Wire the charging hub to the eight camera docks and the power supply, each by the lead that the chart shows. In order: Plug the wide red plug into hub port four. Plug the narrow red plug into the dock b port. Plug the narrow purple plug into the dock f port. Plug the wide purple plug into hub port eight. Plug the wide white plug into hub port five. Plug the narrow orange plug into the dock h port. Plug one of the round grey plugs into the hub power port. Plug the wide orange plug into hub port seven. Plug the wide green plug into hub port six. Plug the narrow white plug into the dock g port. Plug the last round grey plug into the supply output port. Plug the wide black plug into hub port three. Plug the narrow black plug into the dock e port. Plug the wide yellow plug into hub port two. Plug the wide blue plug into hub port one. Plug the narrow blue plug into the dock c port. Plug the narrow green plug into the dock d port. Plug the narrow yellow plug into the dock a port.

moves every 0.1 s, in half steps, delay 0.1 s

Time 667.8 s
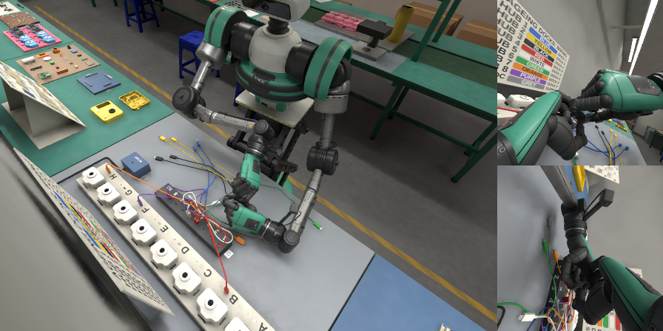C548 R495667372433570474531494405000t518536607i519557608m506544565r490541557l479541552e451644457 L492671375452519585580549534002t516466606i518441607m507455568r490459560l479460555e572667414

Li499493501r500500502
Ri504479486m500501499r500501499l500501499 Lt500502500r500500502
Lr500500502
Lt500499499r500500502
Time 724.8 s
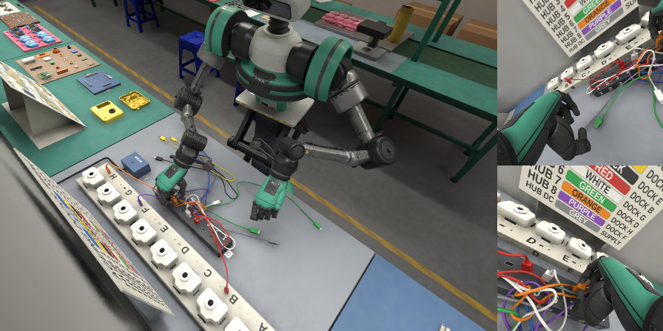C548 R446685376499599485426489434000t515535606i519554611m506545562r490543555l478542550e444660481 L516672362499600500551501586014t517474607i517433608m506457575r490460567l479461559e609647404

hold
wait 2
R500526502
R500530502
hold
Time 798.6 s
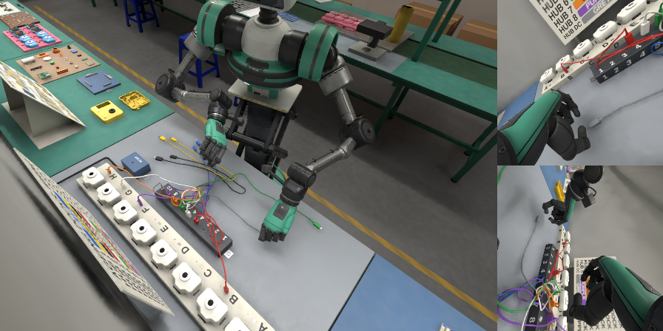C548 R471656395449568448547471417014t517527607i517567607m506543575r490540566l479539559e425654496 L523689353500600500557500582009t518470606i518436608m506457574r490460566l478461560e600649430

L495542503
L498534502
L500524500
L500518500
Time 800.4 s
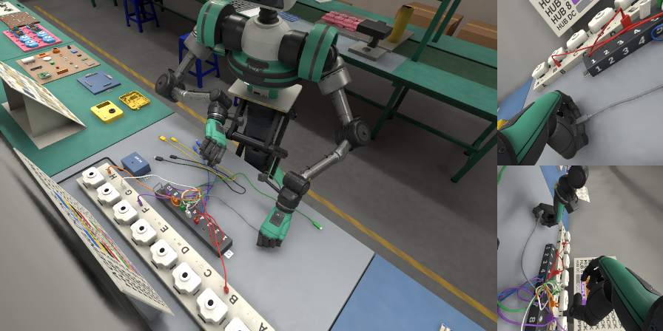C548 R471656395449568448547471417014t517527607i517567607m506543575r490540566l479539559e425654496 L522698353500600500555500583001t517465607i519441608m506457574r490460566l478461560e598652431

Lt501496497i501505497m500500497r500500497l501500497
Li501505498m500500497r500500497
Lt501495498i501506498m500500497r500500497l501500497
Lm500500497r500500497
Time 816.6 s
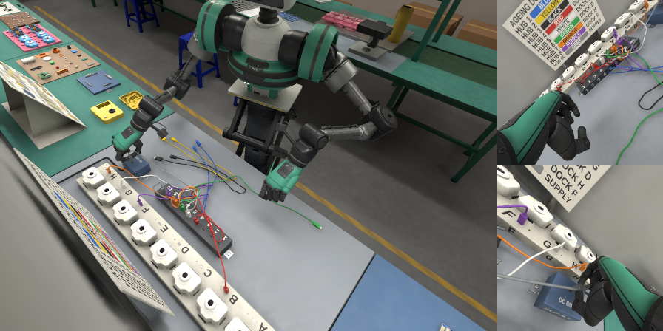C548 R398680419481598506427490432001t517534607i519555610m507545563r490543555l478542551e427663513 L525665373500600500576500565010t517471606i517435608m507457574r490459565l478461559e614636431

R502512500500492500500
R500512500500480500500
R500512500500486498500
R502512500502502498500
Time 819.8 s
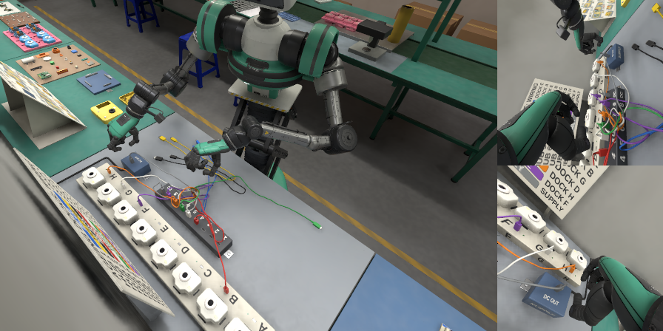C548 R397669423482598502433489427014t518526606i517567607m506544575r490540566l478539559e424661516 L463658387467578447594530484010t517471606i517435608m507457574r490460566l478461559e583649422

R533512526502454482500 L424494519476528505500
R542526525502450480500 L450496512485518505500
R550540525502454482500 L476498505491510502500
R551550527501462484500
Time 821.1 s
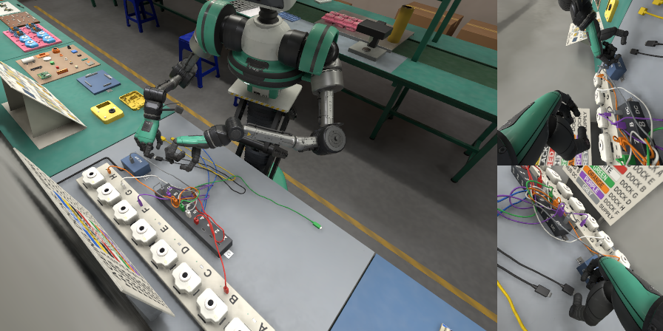C548 R417687434500600499472499404014t518526606i517567607m506544575r490540566l478539559e429663539 L448656390454568443588528463010t517471606i517435608m507457574r490460566l478461559e572648419

R496524499
R496536499
R498538498
R500534500
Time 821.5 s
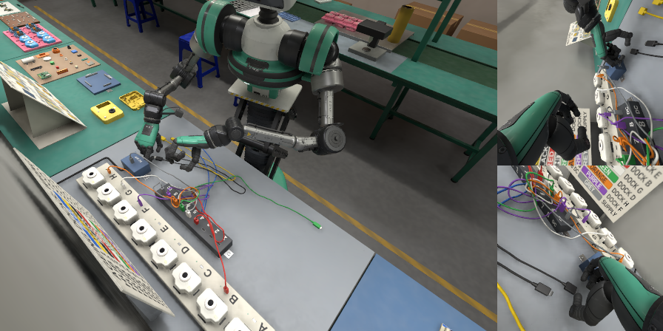C548 R416692434500600500473500404014t518526606i517567607m506544575r490540566l478539559e429664539 L448656390454568443588528463010t517471606i517435608m507457574r490460566l478461559e572648419

R500530500
R497526497
R497516497i500501501
hold
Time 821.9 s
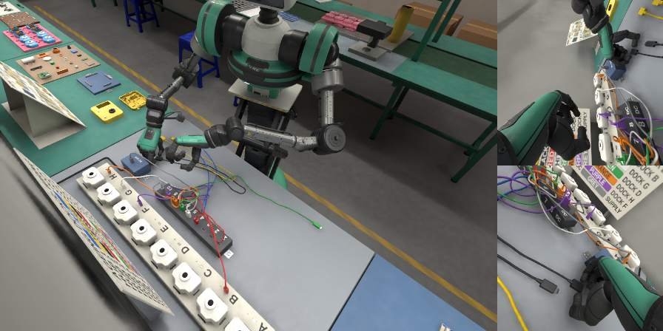C548 R417697434499600499473499404013t518526606i518565607m506544575r490540566l478539559e431665541 L448656390454568443588528463010t517471606i517435608m507457574r490460566l478461559e572648419

R496506499i499503501
Rt499501500
Ri499504501
hold
Rt500505500i500497501
Ri500496501
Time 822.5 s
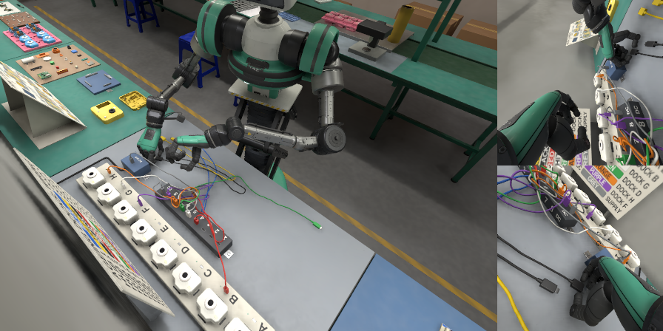C548 R417697434499600499473499404012t517527606i518565607m506544575r490540566l478539559e431665541 L449656391454568443588528463010t517471606i517435608m507457574r490460566l478461559e572648419

Ri500496501
Rt500502501i500496501
Ri500496501
Rt500498500i500499500
Rt500501499i500498499m500500498r500500499l501500499
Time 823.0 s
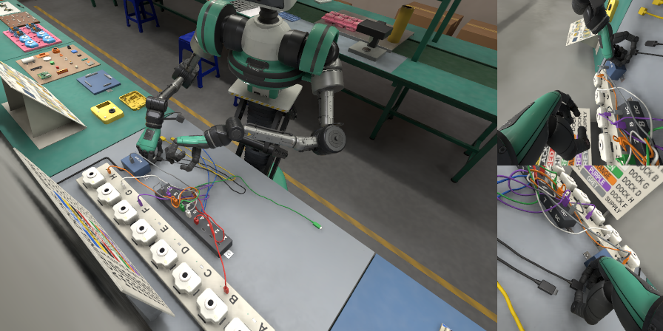C548 R416697433499600499473499404005t517532607i518560608m506544575r490540566l478539559e431665540 L448656390454568443588528463010t517471606i517435608m507457574r490460566l478461559e572648419

Rt501504498i501496498m500500497r500500497l501500497
Rm500500497
Rt500505498i501494498m500500497r500500497l501500497
Rt500505498m500500497r500500497
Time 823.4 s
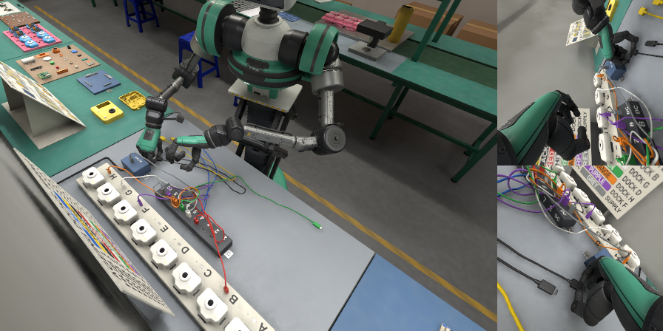C548 R416697433499600499473499404004t518533606i519560607m506544571r490540563l479539557e431665540 L448656390454568443588528463010t517471606i517435608m507457574r490460566l478461559e572648419

Rm500500497r500500497l501501498
Rm500500497r500500497l500500498
Rm500500497l500500498
R500502502t501509496i502490496m500500497r500501498l500501498
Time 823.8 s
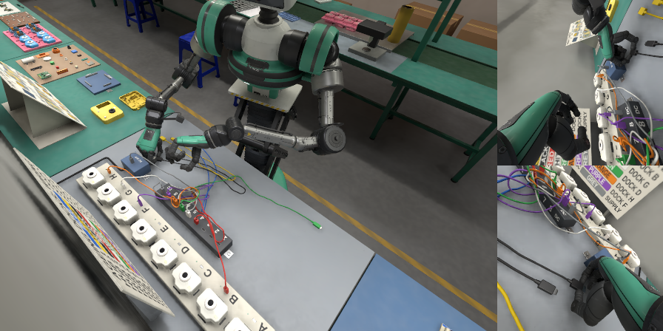C548 R416697433499600499472499404004t518533606i518560607m506544568r490540560l479540554e431665540 L448656390454568443588528463010t517471606i517435608m507457574r490460566l478461559e572648419

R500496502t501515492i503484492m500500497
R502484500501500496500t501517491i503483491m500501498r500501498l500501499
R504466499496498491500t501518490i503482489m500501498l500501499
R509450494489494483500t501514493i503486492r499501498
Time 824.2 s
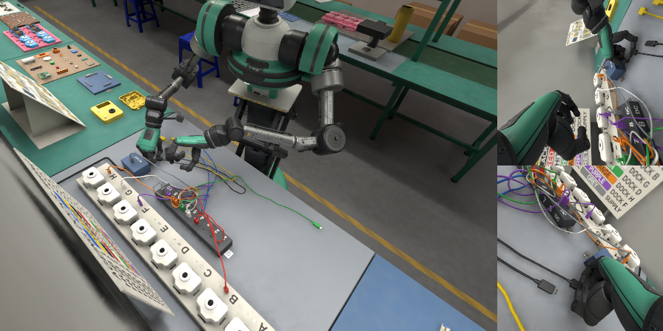C548 R416695434501600500472500404004t518533606i519560608m506545564r490541558l479541552e430664540 L448656390454568443588528463010t517471606i517435608m507457574r490460566l478461559e572648419

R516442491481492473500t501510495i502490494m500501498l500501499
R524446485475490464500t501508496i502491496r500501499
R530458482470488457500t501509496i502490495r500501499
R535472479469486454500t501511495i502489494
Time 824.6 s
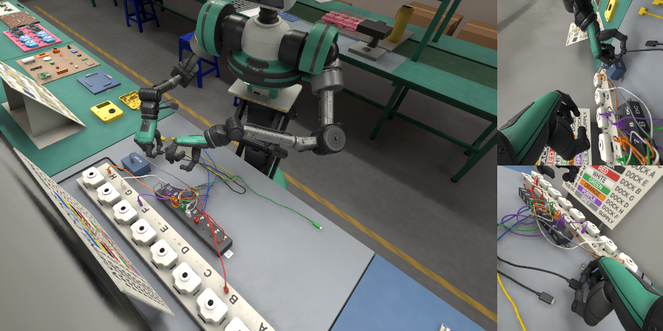C548 R420686431517598489477493403004t518533606i519559608m506546562r490542556l478542551e430664540 L448656390454568443588528463010t517471606i517435608m507457574r490460566l478461559e572648419

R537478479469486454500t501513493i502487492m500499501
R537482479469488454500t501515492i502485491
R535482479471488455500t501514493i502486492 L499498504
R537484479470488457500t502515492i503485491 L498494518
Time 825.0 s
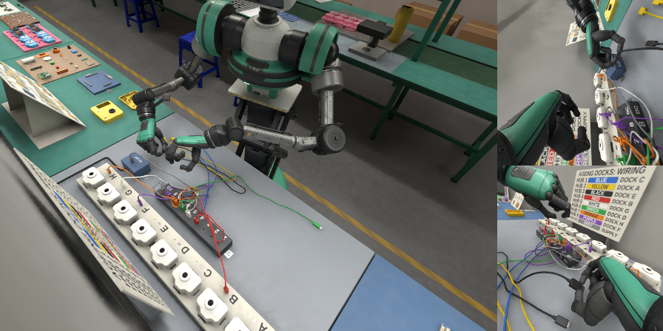C548 R428680427548584473482479404004t517533606i518559608m506545563r490543556l478542551e435667540 L448656390454568443588528463010t517471606i517435608m507457574r490460566l478461559e572648419

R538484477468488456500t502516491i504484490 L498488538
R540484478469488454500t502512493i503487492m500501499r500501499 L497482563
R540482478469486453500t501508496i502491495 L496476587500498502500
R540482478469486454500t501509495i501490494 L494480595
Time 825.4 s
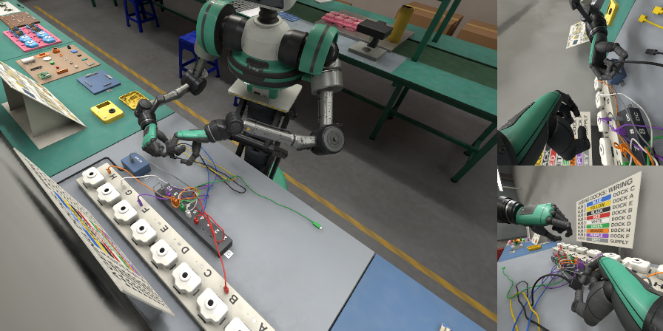C548 R438676421575554462481463409004t518533606i521559608m506545562r490543555l478542551e445672533 L448654399454568443588528463010t517471606i517435608m507457574r490460566l478461559e571651422

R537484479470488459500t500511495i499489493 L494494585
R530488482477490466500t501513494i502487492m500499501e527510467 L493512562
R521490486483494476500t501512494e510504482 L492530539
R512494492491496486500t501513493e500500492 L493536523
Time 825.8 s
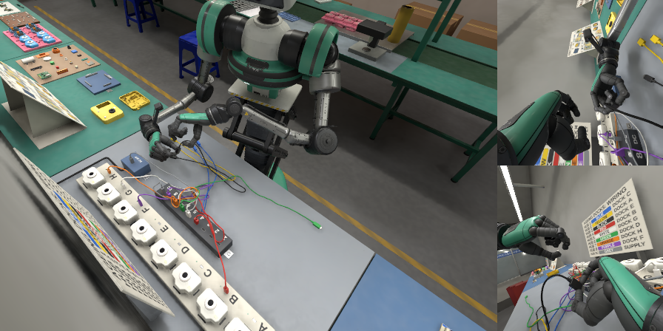C548 R444672418588528461477453415004t517533606i519559608m506545562r490543555l478542551e451674527 L447653414454567442588529463010t517471606i517435608m507457574r490460566l478461559e569655426

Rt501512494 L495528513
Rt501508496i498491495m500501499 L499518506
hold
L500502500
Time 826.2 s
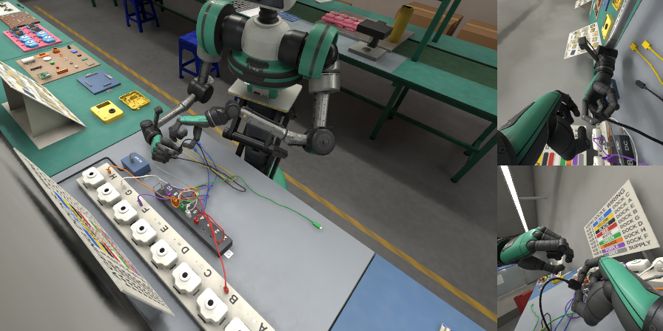C548 R446671417590520462476451416004t518533606i522559608m506545563r490543555l478542551e450674526 L446658417454568443588529463010t517471606i517435608m507457574r490460566l478461559e569658429

hold
hold
L499508504502500502500
L496516507501498504500
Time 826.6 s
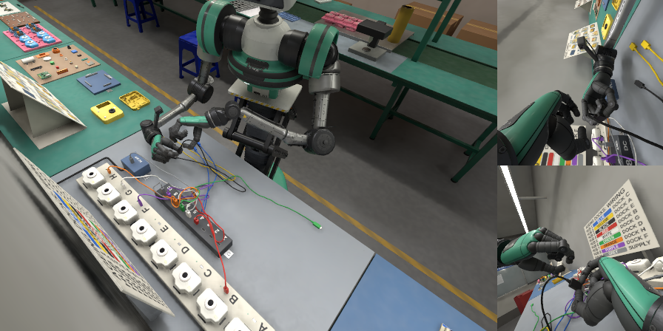C548 R446671417590521462476451416004t518533606i519559608m506546562r490543555l478542551e451674526 L446659417454568443588529463010t517471606i517435608m507457574r490460566l478461559e569659429

L496528511501496506500
L493532513498496508500
L494532511
L492528507499498504500
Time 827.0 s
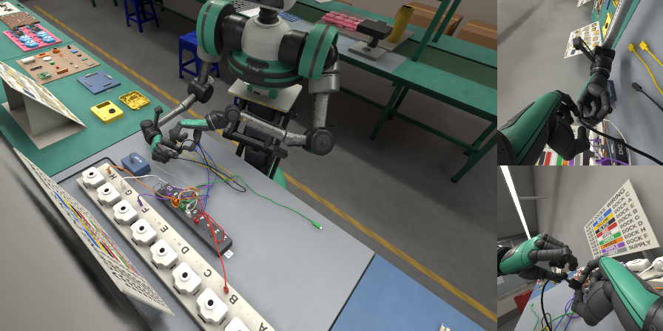C548 R446671417590521462476451416004t518533606i519559608m506546562r490543555l478542551e450674526 L444664419452566442588533465010t517471606i517435608m507457574r490460566l478461559e570663434

L493522503
L496516501
L498506500
hold
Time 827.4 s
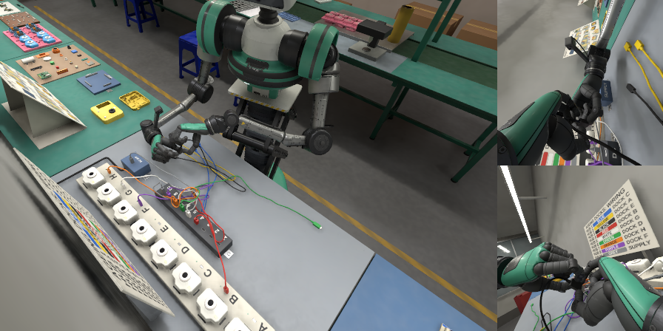C548 R446671417590521462476451416004t517533606i519559608m506546562r490543555l478542551e450674526 L443668420452565441588534466010t517471606i517435608m507457574r490460566l478461559e569664436

hold
Lm499499501
L500500500
Lt500495500i501506500m500500501
hold
Li501506499
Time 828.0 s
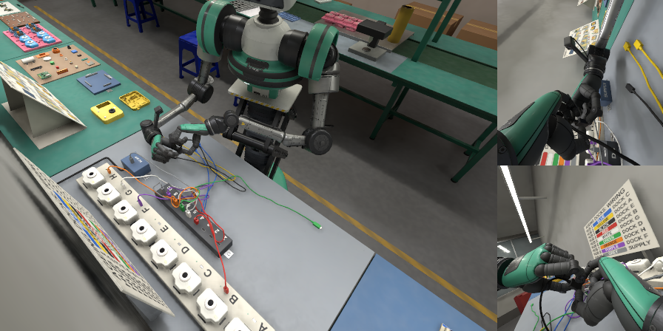C548 R446671417590521462476451416004t517533606i519559608m506546562r490543555l478542551e450674526 L443668420452565441588534466009t517470606i518436609m506456574r490460566l478461559e569664436

Li500506499
Lt500504500i500505500
Rt503508496m500499501 Lt500504500i500505500
Li501505500
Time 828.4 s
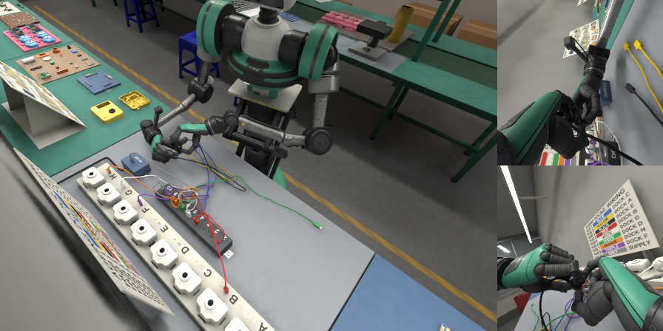C548 R446671417590521462476451416004t517533606i519559608m506546562r490543555l478542551e450674526 L443668420452565441587534466003t517469607i519444608m506457574r490460566l478461559e569664436

Li501505499
Lt501496499i501503498m500500499r500500499
Lt501489496i501508494m500500497r500500498l501500498
Lt502482491i503515489m500500497r500500497l501500497
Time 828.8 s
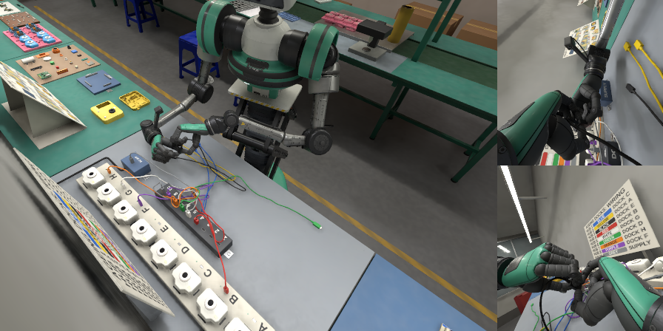C548 R446671417590521462476451416004t519533607i519559608m506545563r490543555l478542551e451674526 L443668420452565441587534466002t518469606i519447608m506457574r490460566l478461559e569664436

Lt503478487i505520485m500500497r500500497
Li505521484m500500497r500500497l501500497
Lt503478486m500500497r500500497
Li505522483m500500497r500500497l500500498
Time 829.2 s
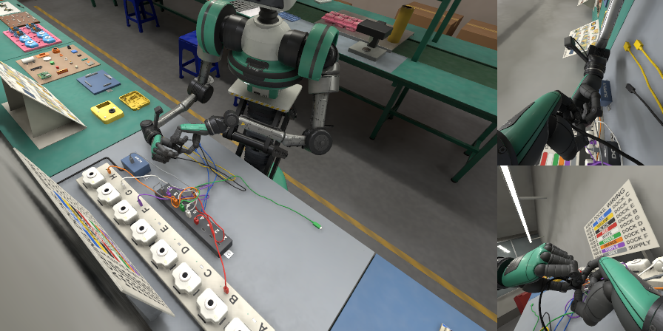C548 R446671417590521462476451416004t519533606i519559608m506545563r490543555l478542551e450674526 L443668420452565441587534466000t518466607i519447609m506457571r490460562l479461556e569664436

Rt501510496i501489493 Lt503477485m500500497r500500497l500500498
Rt501512495i501487492
Rt501510496i501490494 Li505522482m500500497r500499498l500499498
Rt501503498i501496498
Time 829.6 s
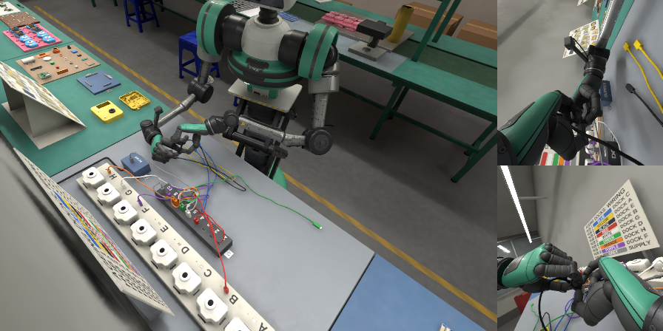C548 R446671417590521462476451416004t518533607i518559608m506545563r490543555l478542551e450674526 L443668420452565441588534466000t518466607i519447609m506456568r491461559l479461553e569664436

Rt501500500i501500500
Rt501498500i501501500 Lm500500497r499499499l500499499
Rt501497501i501502500
Rt501497501i500502500
